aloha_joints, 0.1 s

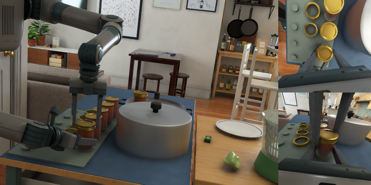R joints 49 26 -70 66 -47 52 -94, 646 15 42, -3 94 -35, 100 3 0, 64. L joints 84 13 -100 81 86 -78 -160, 647 7 107, 0 0 -100, 75 66 0, 73. Torso joints 856. Base. Camera 1390 -833 535, -51 82 -25, 83 55 10
[1.468, 0.222, -1.747, 1.406, 1.499, -1.358, -2.793, 0.57, 0.857, 0.455, -1.227, 1.144, -0.828, 0.902, -1.634, 0.50, 0.856, 0.000, 0.000, 0.000]

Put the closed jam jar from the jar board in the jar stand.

[1.467, 0.222, -1.748, 1.406, 1.499, -1.357, -2.810, 0.49, 0.861, 0.448, -1.226, 1.126, -0.823, 0.928, -1.647, 0.67, 0.856, 0.000, 0.000, 0.000]
